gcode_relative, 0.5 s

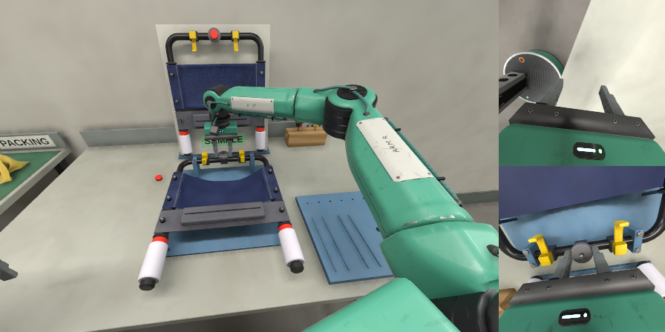R 727 -159 899, 0 0 -100, 26 97 0, 41. L 430 369 893, 0 0 -100, 100 -1 0, 72. Base. Head -22 38. Camera 135 -30 1309, 73 -29 -62, -37 -93 0

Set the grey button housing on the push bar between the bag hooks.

T1 G91 G1 X-0.3 Y0.4 Z1.3 A0.0 B0.0 C0.0 S53.3
T2 G91 G1 X0.1 Y-0.1 Z0.0
